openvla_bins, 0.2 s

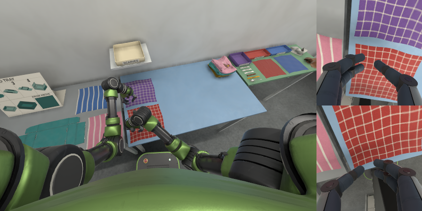R -146 161 750, 2 47 88, 100 -6 1, 18, tips 0 -18 145, 12 17 147, -12 17 147. L -216 -33 855, -2 48 87, 94 -28 17, 18, tips 0 18 145, 12 -17 147, -12 -17 147. Base. Camera 1633, 0 -48 -88

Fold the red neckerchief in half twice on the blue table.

128 128 128 128 128 128 37 128 128 128 128 128 128 128 128 128 128 128 128 128 128 128 35 128 128 128 128 128 128 128 128 128 126 145 127
